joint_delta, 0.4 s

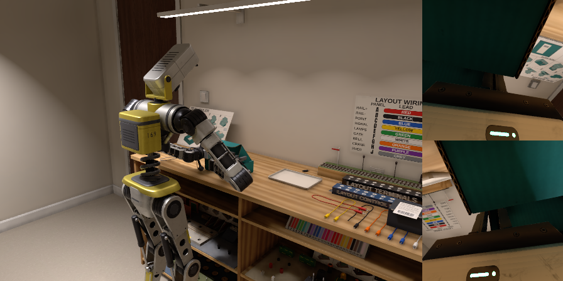R joints 19 40 -67 117 -55 -67 93, 466 -141 105, 100 -1 -6, 1 100 1, 22. L joints 38 28 -88 109 -48 -84 96, 471 66 104, 100 2 -6, -2 100 -1, 2. Torso joints 472. Base. Camera -823 -1177 647, 69 68 -26, 70 -71 -1

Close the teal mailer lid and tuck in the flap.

R443598476625498473475500 L500500500498500501501498 B500500500
